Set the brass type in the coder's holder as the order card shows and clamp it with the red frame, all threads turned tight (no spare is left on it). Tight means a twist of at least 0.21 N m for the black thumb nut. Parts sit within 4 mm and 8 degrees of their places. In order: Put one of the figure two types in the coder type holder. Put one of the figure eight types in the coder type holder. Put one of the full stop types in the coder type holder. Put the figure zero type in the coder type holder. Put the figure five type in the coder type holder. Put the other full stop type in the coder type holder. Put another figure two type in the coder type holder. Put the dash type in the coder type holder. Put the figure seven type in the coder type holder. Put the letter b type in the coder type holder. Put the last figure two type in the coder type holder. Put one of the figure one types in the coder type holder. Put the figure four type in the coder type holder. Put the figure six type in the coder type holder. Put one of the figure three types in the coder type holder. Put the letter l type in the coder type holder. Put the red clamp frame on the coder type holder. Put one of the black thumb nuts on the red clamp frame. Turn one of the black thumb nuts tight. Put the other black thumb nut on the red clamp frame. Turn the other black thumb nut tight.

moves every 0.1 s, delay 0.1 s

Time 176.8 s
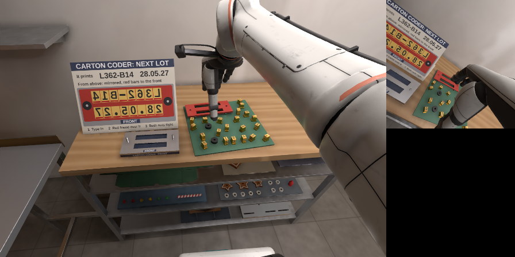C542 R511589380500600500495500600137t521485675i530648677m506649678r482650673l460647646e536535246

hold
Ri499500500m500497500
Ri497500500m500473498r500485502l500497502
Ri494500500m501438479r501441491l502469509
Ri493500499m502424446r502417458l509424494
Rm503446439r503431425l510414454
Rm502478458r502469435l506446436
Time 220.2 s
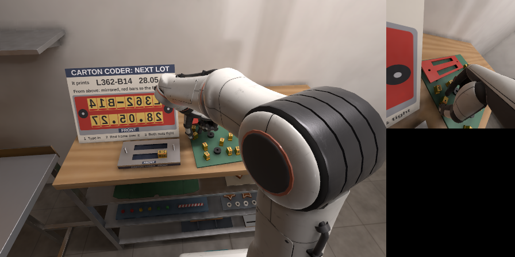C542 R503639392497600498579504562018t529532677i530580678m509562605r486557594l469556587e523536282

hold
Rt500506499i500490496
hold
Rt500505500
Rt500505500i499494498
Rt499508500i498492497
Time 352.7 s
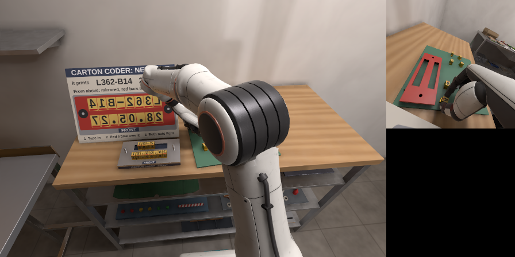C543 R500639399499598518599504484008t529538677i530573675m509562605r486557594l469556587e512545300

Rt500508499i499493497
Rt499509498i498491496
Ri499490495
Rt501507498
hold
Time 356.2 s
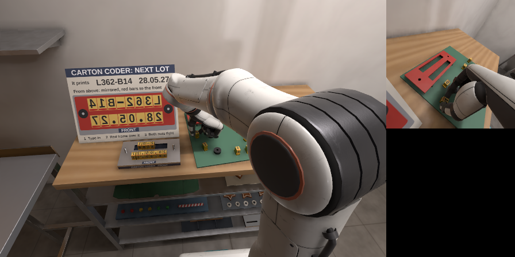C542 R505640393481598512592513536007t529538678i529570674m509562605r486557594l469556587e525536280

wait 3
R500500500
hold
hold
Rt503491500i500513505
Rt506484499i500514505
Rt507482499i499514505
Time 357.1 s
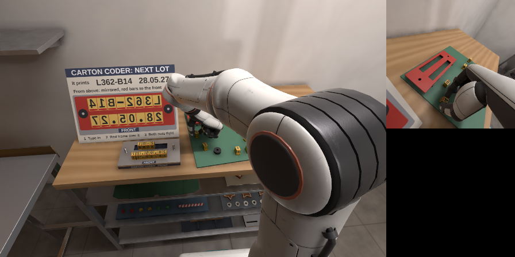C542 R504640393481598512592513536013t530534677i529576676m509562605r486557594l469556587e525536281

R501500499t500495499i500506501
Rt496506500i501499499
Rt495510501i502496499
Rt497507500
Rt498504500i500498500
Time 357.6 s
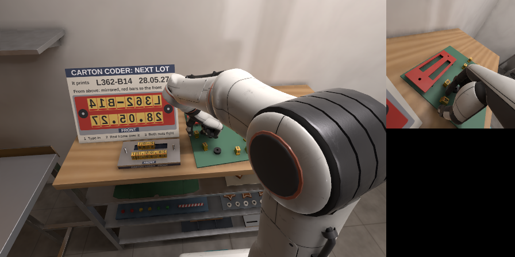C542 R504640393481598512592513536021t530530677i530582678m509562605r486557594l469556587e525536281

Rt499502500
hold
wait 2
R501488499
R500477499500501500500
R499471499499506499500
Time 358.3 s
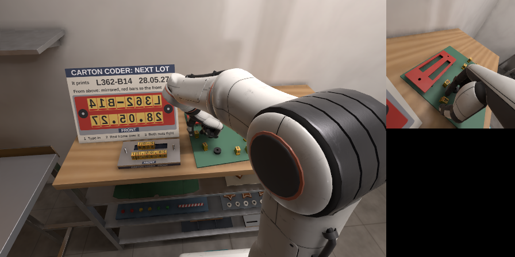C543 R504638393481598512592513536018t529533677i530581678m509562605r486557594l469556587e525536280

R498473499499512498500
R497481499498515498500
R497489498498517499500
R497494498498518499500
R497496498497519498500
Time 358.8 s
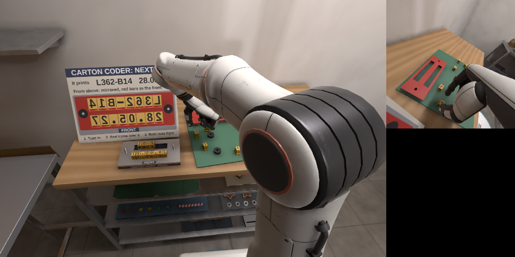C543 R503626393486598514598512514018t529533677i530581678m509562605r486557594l469556587e523537283

R497498499497519499500
R497499499498518499500
R498499498498518499500
R497499498497518500500
R498500499497519500500
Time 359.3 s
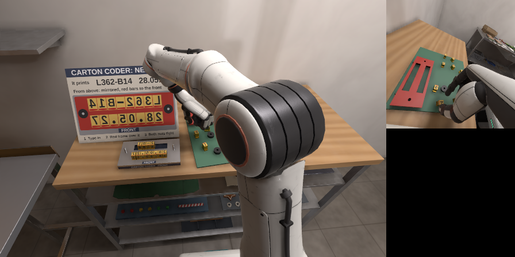C542 R502625392494599513596509475018t529533677i530581678m509562605r486557594l469556587e516542296

R499500499498518500500
R499500499498518500500
R499500499497519500500
R498502499497519500500
R498503499498518500500
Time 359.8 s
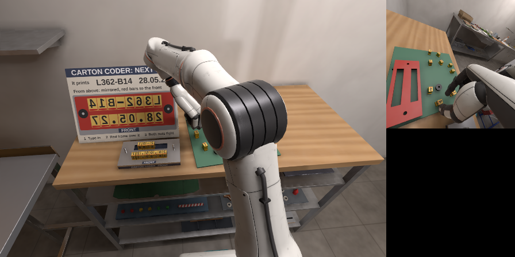C543 R501625391498599511583508445018t529533677i530581678m509562605r486557594l469556587e513547305

R498503498498518501500
R499503498498518501500
R499503498498518501500
R498504498497518502500
R498505499497518502500
